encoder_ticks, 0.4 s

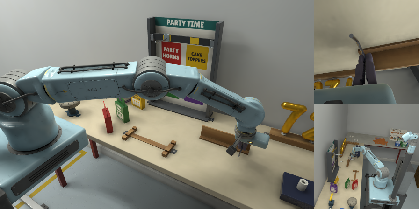R joints 62 79 10 42 -12 60 -79, 475 -605 47, 27 0 -96, 1 100 0, 3. Torso joints 586. Camera -190 -647 598, 73 45 -52, 52 -86 -3
2757,2942,2164,2525,1917,2736,1146,3,586

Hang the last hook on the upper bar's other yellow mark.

2758,2921,2164,2542,1916,2741,1146,0,586
